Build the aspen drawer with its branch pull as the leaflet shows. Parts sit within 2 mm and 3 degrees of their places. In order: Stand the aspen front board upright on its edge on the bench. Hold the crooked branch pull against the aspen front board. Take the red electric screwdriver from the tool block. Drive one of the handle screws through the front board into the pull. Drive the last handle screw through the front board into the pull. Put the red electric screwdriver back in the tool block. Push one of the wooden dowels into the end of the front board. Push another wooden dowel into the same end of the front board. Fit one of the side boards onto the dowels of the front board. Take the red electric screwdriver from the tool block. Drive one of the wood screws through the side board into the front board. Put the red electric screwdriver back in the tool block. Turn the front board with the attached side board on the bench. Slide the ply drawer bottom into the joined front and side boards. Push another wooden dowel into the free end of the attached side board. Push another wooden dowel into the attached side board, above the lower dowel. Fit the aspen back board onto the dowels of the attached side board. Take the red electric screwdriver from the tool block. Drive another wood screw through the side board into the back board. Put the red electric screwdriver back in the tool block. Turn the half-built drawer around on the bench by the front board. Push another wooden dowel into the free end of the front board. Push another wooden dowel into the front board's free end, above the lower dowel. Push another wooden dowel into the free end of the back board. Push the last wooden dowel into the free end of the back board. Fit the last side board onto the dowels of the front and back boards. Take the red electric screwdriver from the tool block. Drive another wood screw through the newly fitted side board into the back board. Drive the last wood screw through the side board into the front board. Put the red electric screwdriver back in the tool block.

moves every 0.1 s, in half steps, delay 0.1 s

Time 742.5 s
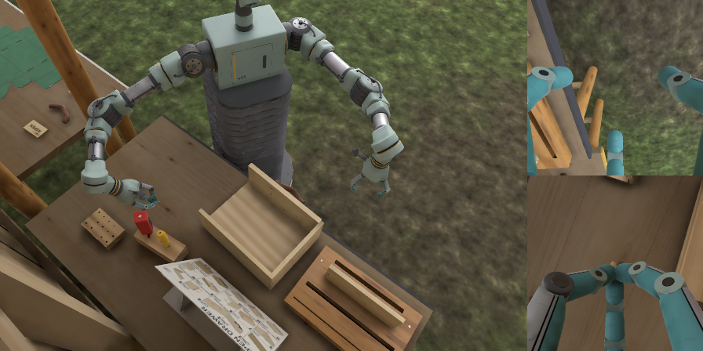C559 R400807413561578512441555441001t500492645i507504646m491505645e355760477 L593787419501600499527501596089t500553647i545474646m455474647e590741490

R660464536529514470500e524538483
R661466532527516474500e529546479
R663468528528518477500e535548475
R665472523528520478500e542556473
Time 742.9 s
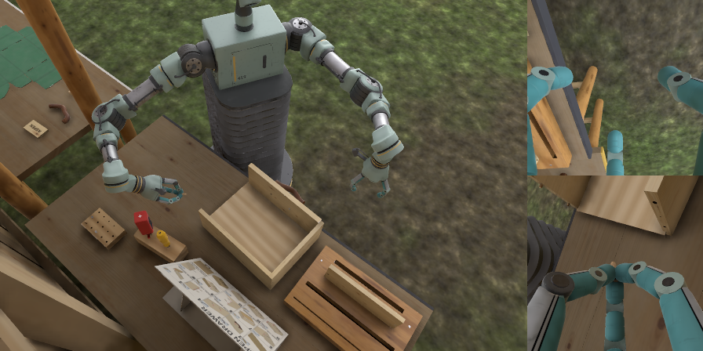C559 R424802418573566517446571454001t500493645i507504646m491505645e358764476 L593787419501600499527501596089t500553647i545474646m455474647e590741490

R664474518526522478500e553564469
R667478513526524478500
R666480508524524477500
R666482502522524476500
